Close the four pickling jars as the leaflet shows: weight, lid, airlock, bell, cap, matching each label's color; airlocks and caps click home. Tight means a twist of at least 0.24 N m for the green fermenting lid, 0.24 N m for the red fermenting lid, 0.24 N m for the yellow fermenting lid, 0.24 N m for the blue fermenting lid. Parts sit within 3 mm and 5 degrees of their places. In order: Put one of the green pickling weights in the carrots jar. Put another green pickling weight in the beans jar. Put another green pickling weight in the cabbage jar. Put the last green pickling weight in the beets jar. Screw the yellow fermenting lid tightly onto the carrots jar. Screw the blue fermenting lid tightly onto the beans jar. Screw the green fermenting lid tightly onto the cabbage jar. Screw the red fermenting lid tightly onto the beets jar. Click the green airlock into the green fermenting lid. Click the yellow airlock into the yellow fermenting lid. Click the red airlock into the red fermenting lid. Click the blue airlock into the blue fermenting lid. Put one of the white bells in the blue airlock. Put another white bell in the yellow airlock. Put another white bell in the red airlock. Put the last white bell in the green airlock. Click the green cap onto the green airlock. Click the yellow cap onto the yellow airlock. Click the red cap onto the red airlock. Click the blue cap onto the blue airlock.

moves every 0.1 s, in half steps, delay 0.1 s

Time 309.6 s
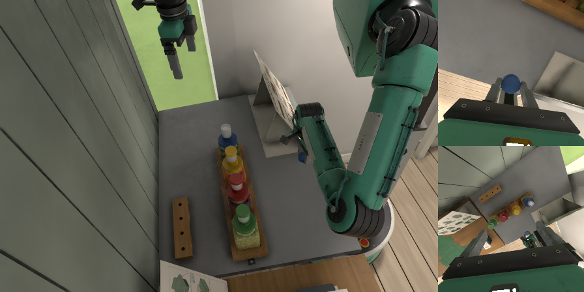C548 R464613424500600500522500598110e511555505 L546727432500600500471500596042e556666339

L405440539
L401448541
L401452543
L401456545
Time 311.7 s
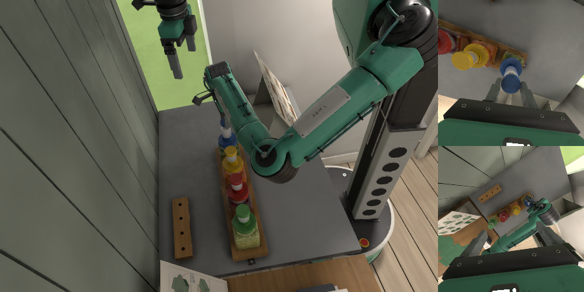C548 R464613424500600500522500598110e511555505 L479705459500600500470500595042e516656373

L502512502
L504506502
L504506502
L502508502
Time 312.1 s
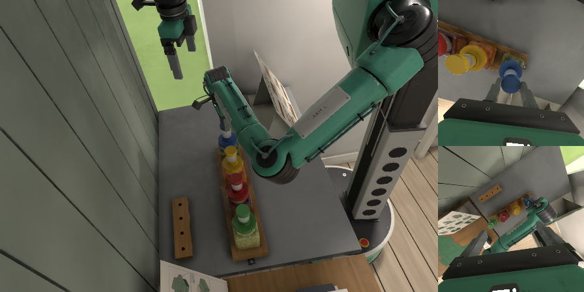C548 R464613424500600500522500598110e511555505 L479708459500600500470500595042e516657373

L502506502
hold
L502500502
hold
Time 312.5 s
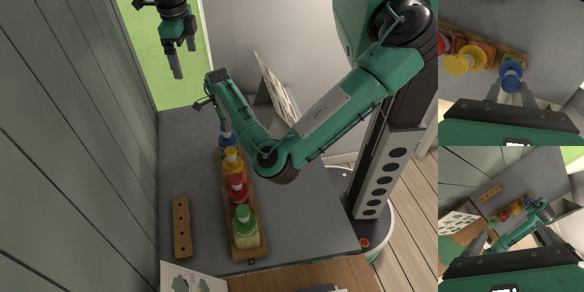C548 R464613424500600500522500598110e511555505 L478709459500600500470500595042e517658373

hold
L502504502
L502512502
L502514502
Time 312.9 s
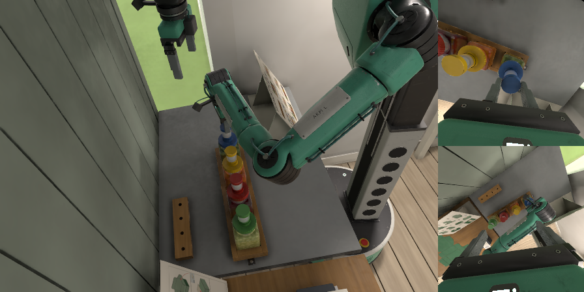C548 R464613424500600500522500598110e511555505 L478710459500600500470500595042e517658373

L502516502
hold
L502514502
L502510502
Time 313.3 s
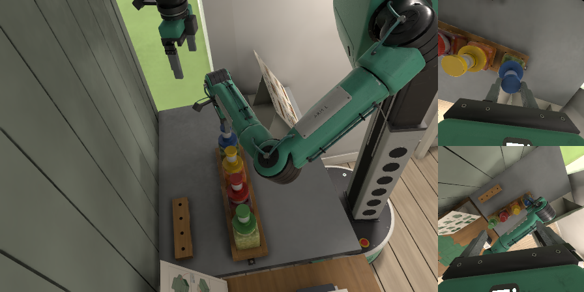C548 R464613424500600500522500598110e511555505 L478710458500600500470500595042e517658374

L502504502
L502500502500500500500
L502496502
hold
